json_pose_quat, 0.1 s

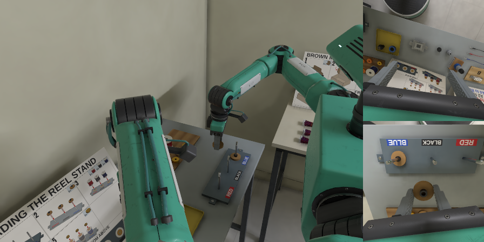R 458 -256 927, 1 0 -100, -9 100 0, 42. L 464 285 1169, 0 0 -100, 0 100 0, 110. Base. Camera 228 643 1644, 33 -77 -55, -93 -37 -3
{"right": {"position": [0.458, -0.256, 0.927], "rotation": [0.005, -0.043, 0.999, 0.000], "gripper": 0.042}, "left": {"position": [0.464, 0.285, 1.169], "rotation": [0.001, 0.000, -1.000, 0.000], "gripper": 0.110}, "base": [0.000, 0.000, 0.000]}

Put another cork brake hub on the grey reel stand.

{"right": {"position": [0.418, -0.233, 0.930], "rotation": [0.002, -0.043, 0.999, 0.002], "gripper": 0.030}, "left": {"rotation": [0.000, 0.000, -1.000, 0.000]}}
